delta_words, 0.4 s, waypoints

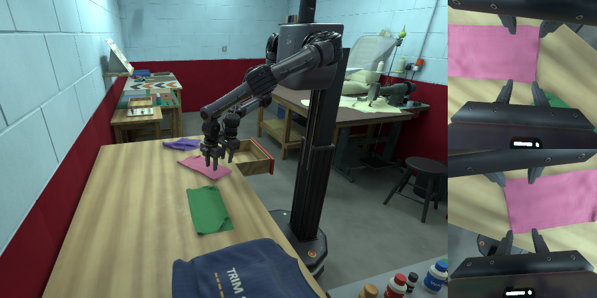R 13 589 1147, -13 99 0, -71 -9 70, 40. L -61 590 1070, -2 99 11, 72 9 -69, 40. Base. Camera 1463, 0 42 91, 100 0 0

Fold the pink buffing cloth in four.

R left 2 away 4 tipaway 0 L left 2 away 4 tipaway 0 close 1 B498509506
